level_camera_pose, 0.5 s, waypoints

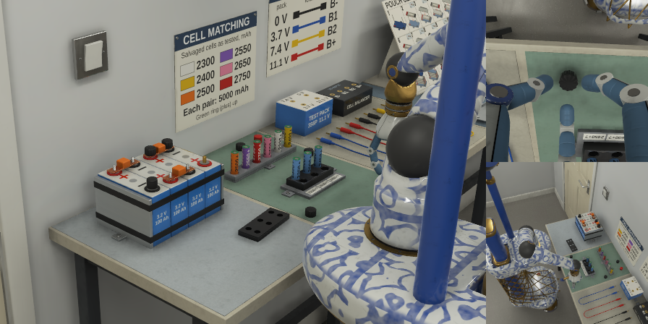R 360 813 1689, 0 100 1, -92 0 -39, 37, tips 0 -26 147, 23 14 146, -23 13 147. Base. Camera 853, 1 43 91, 100 -2 0
R590703672500600501408500461037t500500500i500500500m500500500 B500500500

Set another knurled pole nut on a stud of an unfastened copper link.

R590709672500600501408500461034t500502500i498499500m502499500
